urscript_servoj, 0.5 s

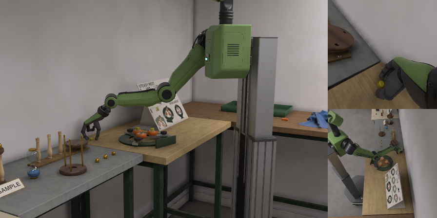R joints 34 9 53 -51 13, 668 -268 15, 0 0 -100, 96 -27 0, 33, tips 15 22 124, 23 71 125, 6 71 125, -10 40 66. Torso joints 852. Base. Camera 667 1727 537, -19 -97 -18, -98 19 1
servoj([0.5964, 0.1605, 0.9167, -0.8842, 0.2262])
rq_move(166)
set_thumb([0.015, 0.022, 0.124])
set_index([0.023, 0.071, 0.125])
set_middle([0.006, 0.071, 0.125])
set_ring([-0.010, 0.040, 0.066])
set_torso([0.852])
set_base([0.000, 0.000, 0.0000])

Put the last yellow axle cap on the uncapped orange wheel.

servoj([0.5972, 0.1606, 0.9185, -0.8863, 0.2259])
rq_move(196)
set_thumb([0.015, 0.029, 0.124])
set_index([0.023, 0.066, 0.125])
set_middle([0.006, 0.064, 0.125])
set_base([0.000, 0.000, 0.0005])
